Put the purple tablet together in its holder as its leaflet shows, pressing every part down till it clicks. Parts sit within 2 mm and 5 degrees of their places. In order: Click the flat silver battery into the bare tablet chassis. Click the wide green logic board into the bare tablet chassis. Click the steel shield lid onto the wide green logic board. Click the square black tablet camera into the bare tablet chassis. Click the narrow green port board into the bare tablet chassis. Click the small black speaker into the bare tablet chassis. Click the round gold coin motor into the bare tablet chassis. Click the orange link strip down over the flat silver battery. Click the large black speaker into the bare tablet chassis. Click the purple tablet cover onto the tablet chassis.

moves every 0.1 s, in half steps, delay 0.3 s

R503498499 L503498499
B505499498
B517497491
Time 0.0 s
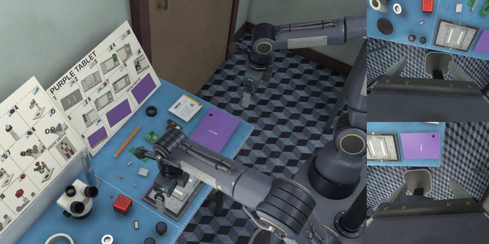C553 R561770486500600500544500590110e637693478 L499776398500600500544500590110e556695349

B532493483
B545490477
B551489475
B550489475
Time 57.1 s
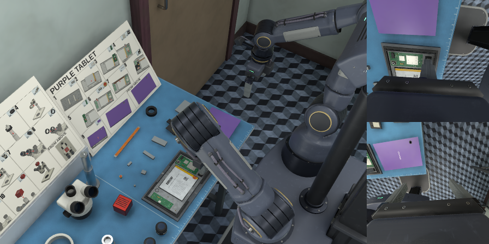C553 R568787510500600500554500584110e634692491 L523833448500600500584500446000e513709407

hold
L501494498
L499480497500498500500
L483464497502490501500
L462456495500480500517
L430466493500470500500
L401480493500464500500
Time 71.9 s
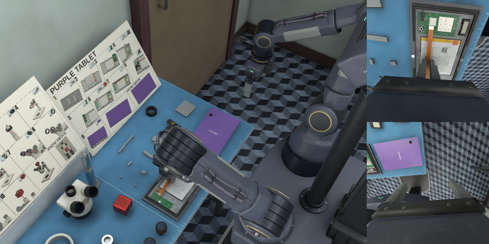C553 R568787510500600500554500584110e634692491 L497833439500600500584500446009e504712391

L501500498499500502506
hold
hold
hold
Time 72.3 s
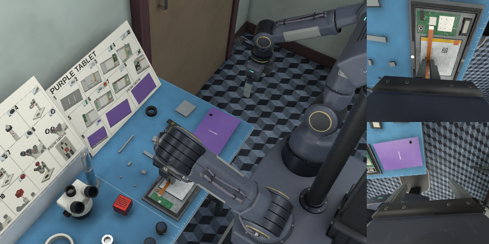C553 R568787510500600500554500584110e634692491 L497833439500600500584500446009e504713392

hold
hold
L503494499
L503490499
hold
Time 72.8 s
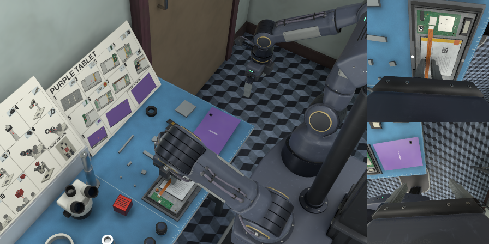C553 R568787510500600500554500584110e634692491 L497833439500600499584500446015e504712392

L503496502
hold
L502498501503500499485
hold
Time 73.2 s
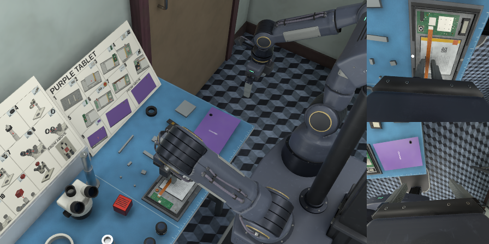C553 R568787510500600500554500584110e634692491 L497832439500600499584500446015e505712392

L501500498500500500500
hold
hold
L501498498
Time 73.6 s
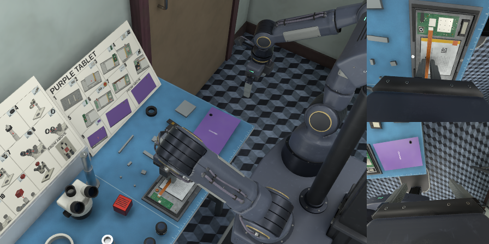C553 R568787510500600500554500584110e634692491 L497832439500600500584500446000e505712391

L501500498
L501504498
L501506498
L501506498
L503504499
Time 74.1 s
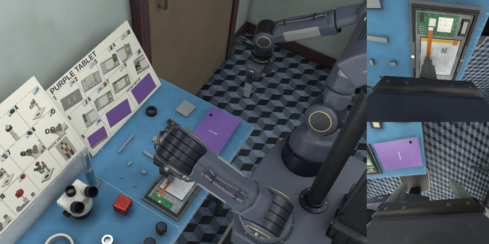C553 R568787510500600500554500584110e634692491 L497833439500600500584500446000e504712392

L503504499
hold
hold
L501506498
L501508498
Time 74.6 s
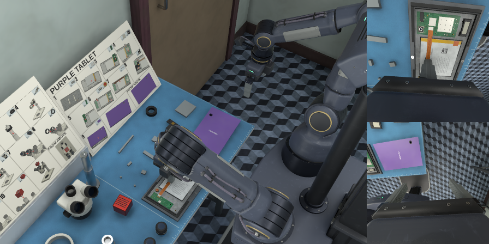C553 R568787510500600500554500584110e634692491 L497833439500600500584500446000e504712392

L501510498
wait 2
L501504498
L501498498
L501492498
L503486499500500500517
L503488499
L501492498
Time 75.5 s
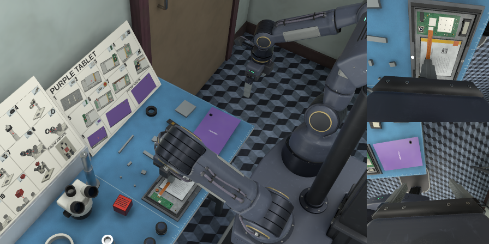C553 R568787510500600500554500584110e634692491 L497833439500600500584500446000e504713392

hold
L500496500
hold
hold
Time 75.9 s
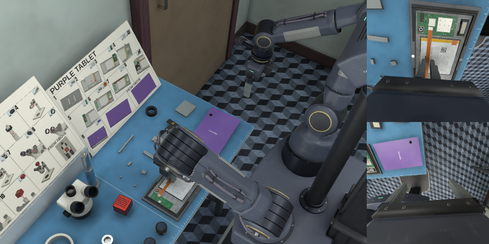C553 R568787510500600500554500584110e634692491 L497831439500600500584500446017e505711391

hold
L503502499
L503506499
L501506498
hold
L501500498
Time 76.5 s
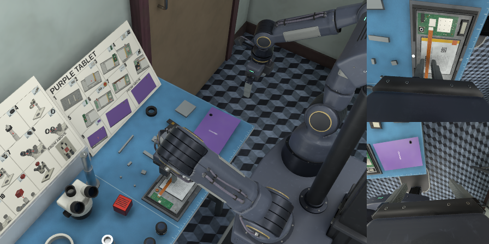C553 R568787510500600500554500584110e634692491 L497831439500600500584500446017e505712391

L503500499500500500483
hold
hold
hold
hold
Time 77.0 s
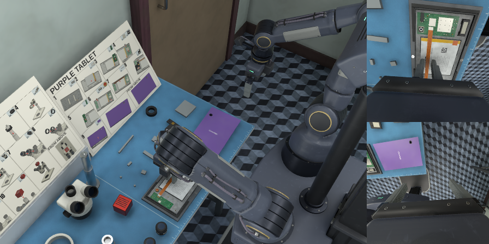C553 R568787510500600500554500584110e634692491 L497832439500600500584500446017e505712391

hold
hold
L501502498
L501506498
L501506498
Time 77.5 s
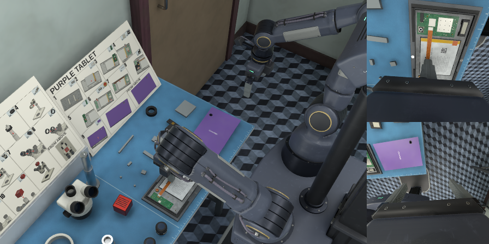C553 R568787510500600500554500584110e634692491 L497832439500600500584500446000e505712391

L501506498
L501504498
L501506498
hold
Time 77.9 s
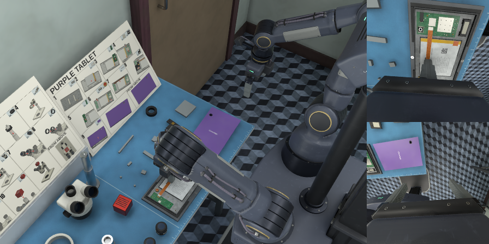C553 R568787510500600500554500584110e634692491 L497833439500600500584500446000e504712392

hold
hold
L501508498
L501510498
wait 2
L501504498
L501498498
L501492498
L501486498502500501517
L503488499
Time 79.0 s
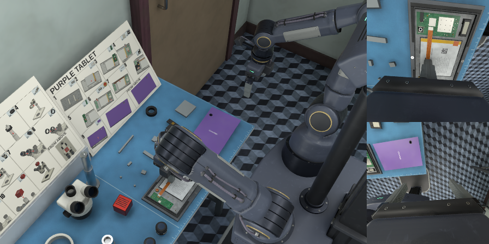C553 R568787510500600500554500584110e634692491 L497833439500600500584500446000e504713392

L503492499500500500500
hold
hold
L501498498
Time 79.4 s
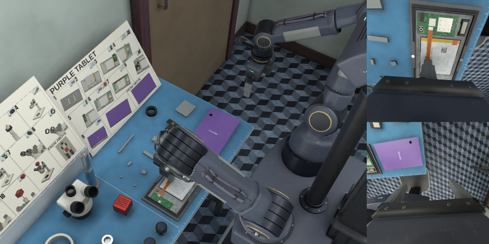C553 R568787510500600500554500584110e634692491 L497831439500600500584500446000e505711391

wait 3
L501502498
L500504500
L500504500
L500502500
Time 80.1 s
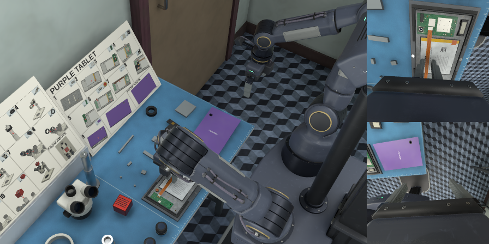C553 R568787510500600500554500584110e634692491 L497831439500600500584500446017e505711391

hold
L502500501
L502500501500500500483
hold
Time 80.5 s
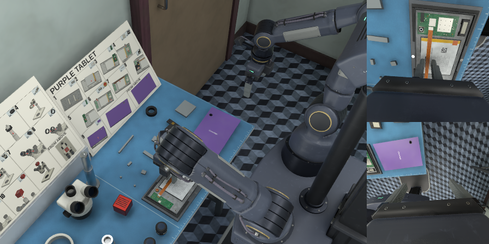C553 R568787510500600500554500584110e634692491 L497832439500600500584500446017e505712391

hold
hold
hold
hold
hold
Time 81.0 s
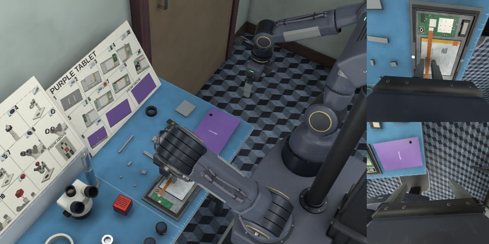C553 R568787510500600500554500584110e634692491 L497832440500600500584500446009e504712392

L501502498
L501506498
hold
hold
L501500498
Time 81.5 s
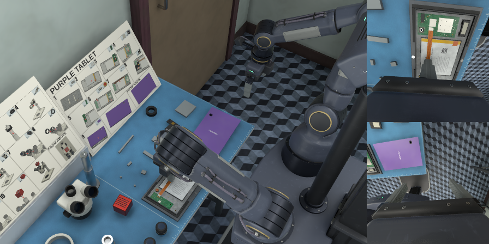C553 R568787510500600500554500584110e634692491 L497832440500600500584500446000e504712392

L502500497
hold
hold
L501500498
L501502498
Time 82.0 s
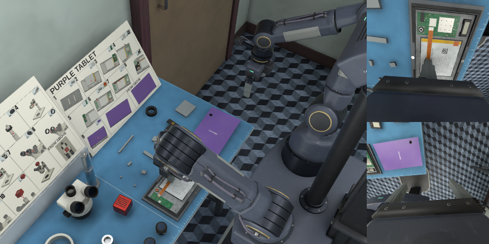C553 R568787510500600500554500584110e634692491 L497833439500600500584500446000e504712392

L501504498
hold
L503504499
hold
hold
L501506498
L501508498
hold
L501510498
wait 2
L501504498
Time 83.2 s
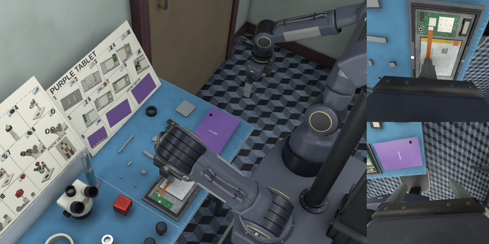C553 R568787510500600500554500584110e634692491 L497833439500600500584500446000e504713392

L503498499
L503492499
L503486499500500500517
L501486498
L501492498
hold
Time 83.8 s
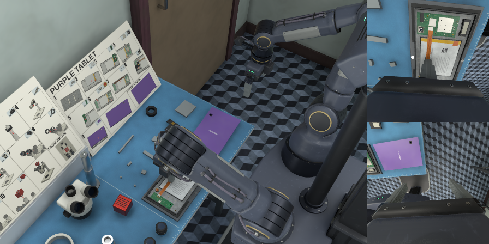C553 R568787510500600500554500584110e634692491 L497832439500600500584500446000e505712391

hold
hold
hold
L503498504
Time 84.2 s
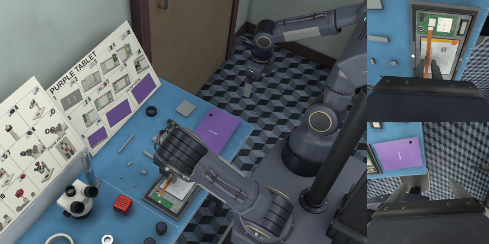C553 R568787510500600500554500584110e634692491 L497831439500600500584500446017e505711391

L505498507
L505502507
L503508502
L501510498
L501508498
L500506500
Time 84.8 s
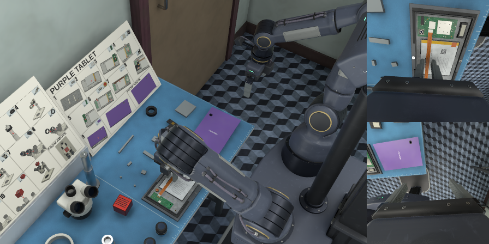C553 R568787510500600500554500584110e634692491 L498831441500600500584500446017e505712392

hold
L501502498
L501500498500500500491
hold
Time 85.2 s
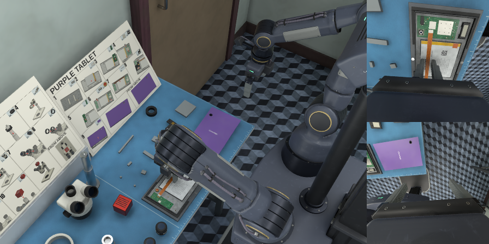C553 R568787510500600500554500584110e634692491 L497833441500600500584500446017e504713393

hold
hold
hold
hold
hold
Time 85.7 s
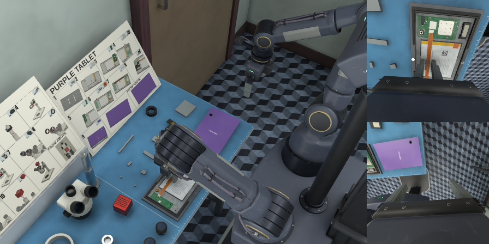C553 R568787510500600500554500584110e634692491 L497833441500600500584500446010e504713393

hold
L504498497
L502496497
L500494496
L498496495
L499498493
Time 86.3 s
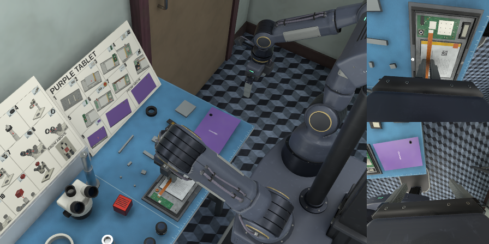C553 R568787510500600500554500584110e634692491 L498833440500600500584499446009e504713393

L499500493
hold
L501502498
hold
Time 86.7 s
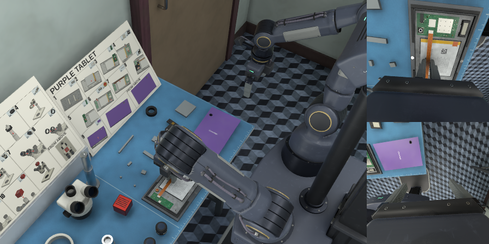C553 R568787510500600500554500584110e634692491 L497833439500600500584500446009e504712392

L501500498502498501506
hold
L501500498500500500500
hold
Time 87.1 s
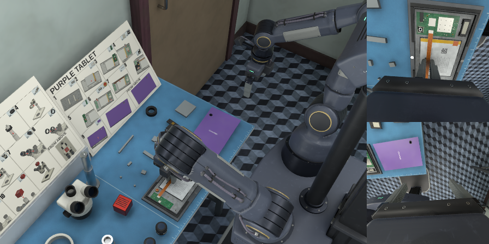C553 R568787510500600500554500584110e634692491 L497833439500600500584500446009e504712392

hold
hold
L503494499
L503490499
L500490500
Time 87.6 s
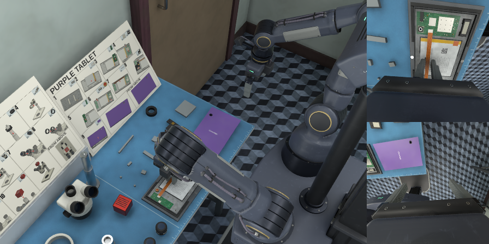C553 R568787510500600500554500584110e634692491 L497833439500600500584500446015e504712392

hold
hold
hold
L501498498500500500485
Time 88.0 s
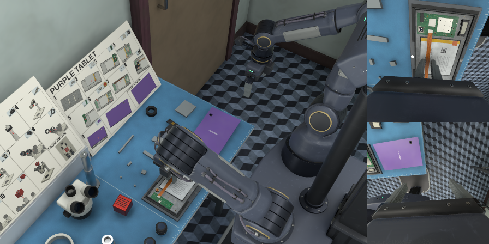C553 R568787510500600500554500584110e634692491 L497832439500600500584500446015e505712391

hold
hold
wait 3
L503502499
L503504499
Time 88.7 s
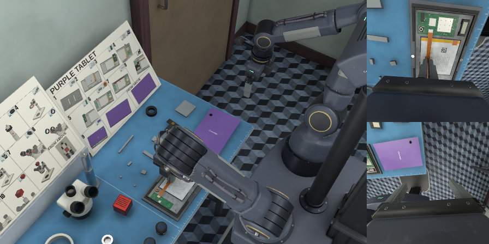C553 R568787510500600500554500584110e634692491 L497832439500600500584500446000e505712391

L501506498
L501506498
L501506498
L501504498
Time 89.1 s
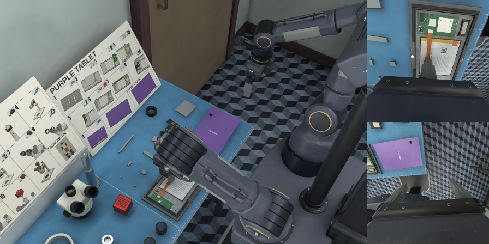C553 R568787510500600500554500584110e634692491 L497832439500600500584500446000e504712392

L501504498
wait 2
L501492498
L501478503500496500500
L500464516500484500500
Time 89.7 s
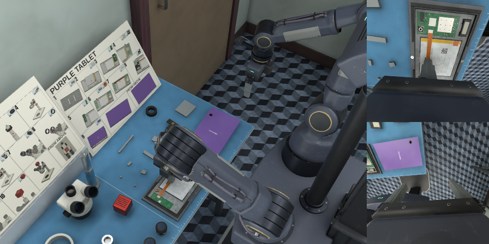C553 R568787510500600500554500584110e634692491 L497833439500600500584500446000e504712392

L499458534500468500525
L498468565500452500500
L496480594500440500500
L495492607500436500500
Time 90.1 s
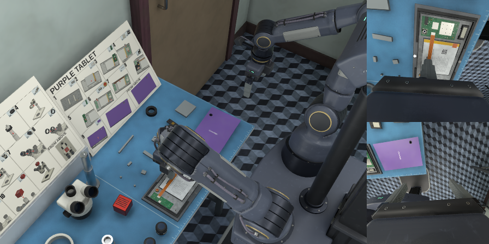C553 R568787510500600500554500584110e634692491 L497827443500600500590500457000e507710392

L493496611499434502500
L493498611499434502500
L495498612502432501500e510538584
L495500612502432501500
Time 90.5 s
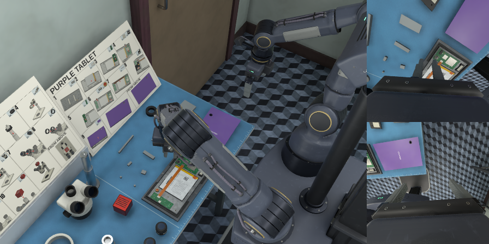C553 R568787510500600500554500584110e634692491 L495825465500600499600500502025e508713408

L493500611502432501500
L495506607502436501500
L494516593502442501500
L495526562502456501500
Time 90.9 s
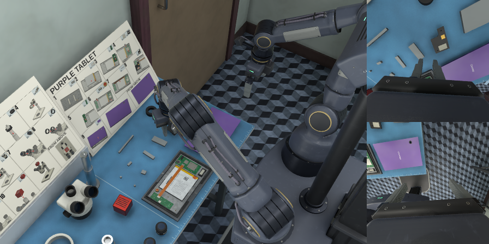C553 R568787510500600500554500584110e634692490 L494825489500600499587500550025e512722427

L497532530502470501500
L500528509
L500518500502496501500
L499508497
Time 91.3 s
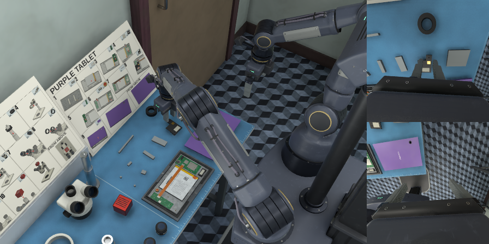C553 R568787510500600500554500584110e635692490 L493830504500600500565500576025e515733439

hold
hold
hold
hold
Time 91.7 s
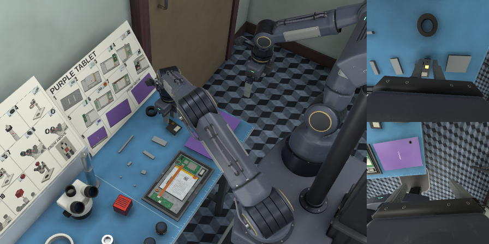C553 R568787510500600500554500584110e635692490 L493833504500600500563500577025e515734440

L501498498
L501500498
L501504498
L499508497498500499500
L499508497
L501506498
L501502498
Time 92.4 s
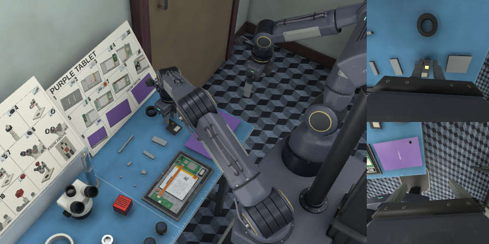C553 R568787510500600500554500584110e634692490 L493833504500600500563500577025e515734440

hold
L499500497
L501500498502500501488
hold
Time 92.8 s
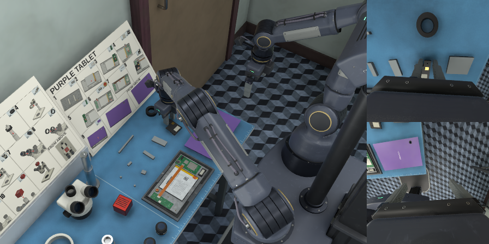C553 R568787510500600500554500584110e634692490 L493835504500600499563500577025e515736441

hold
hold
L499498497
hold
hold
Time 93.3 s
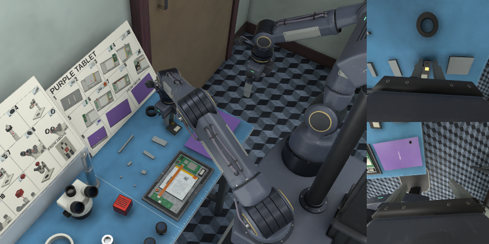C553 R568787510500600500554500584110e634692490 L493835504500600500563500577021e515735441

hold
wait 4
L499484497
L501468494
L503454474501498498500
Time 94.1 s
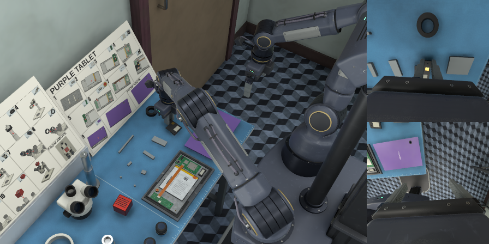C553 R568787510500600500554500584110e634692490 L493835504500600500563500577017e515735441

L503452449
L500464413500496500500
L502482386498494499500
L502492373498494499500
